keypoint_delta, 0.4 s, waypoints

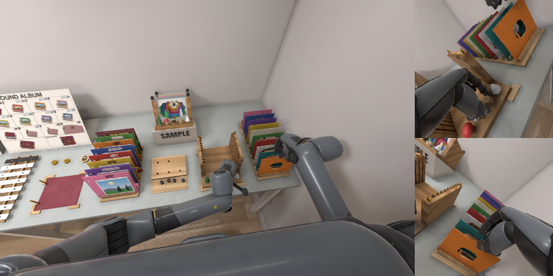R 308 609 351, 0 100 0, -14 0 99, 13, tips 17 32 124, 25 62 125, 6 62 125, -13 40 67. L 101 735 298, 2 100 2, -32 3 -95, 6, tips 16 -30 123, 25 -60 125, 6 -45 63, -14 -42 56. Base. Head -8 55. Camera 776, 0 82 57, 100 0 0

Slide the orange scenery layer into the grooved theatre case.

R508513500503499500503499500t500500500i500500500m500500500r500500501 L500500500502500505498500494t503488497i499512496m500500500r500500500 B500500500
